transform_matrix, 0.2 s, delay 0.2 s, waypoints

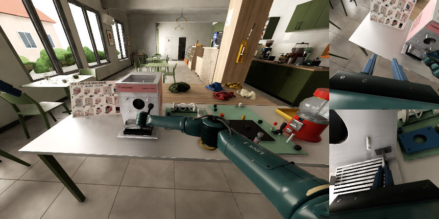R 693 -46 102, 73 -19 -65, -26 -97 0, 5. L 511 380 412, 64 0 -77, 0 -100 0, 43. Base. Camera 118 -19 532, 85 -18 -50, -20 -98 0
right matrix: 0.631 -0.256 0.732 0.693 -0.171 -0.967 -0.190 -0.046 0.756 -0.005 -0.654 0.102; gripper: 0.005
left matrix: 0.768 -0.004 0.640 0.511 -0.005 -1.000 0.001 0.380 0.640 -0.004 -0.768 0.412; gripper: 0.043
base: 0.000 0.000 0.000

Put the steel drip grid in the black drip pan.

right matrix: 0.603 -0.251 0.757 0.692 -0.162 -0.968 -0.193 -0.045 0.781 -0.006 -0.624 0.098; gripper: 0.000
left matrix: 0.768 -0.004 0.640 0.511 -0.005 -1.000 0.001 0.380 0.640 -0.004 -0.768 0.413
base: 0.001 0.000 0.000
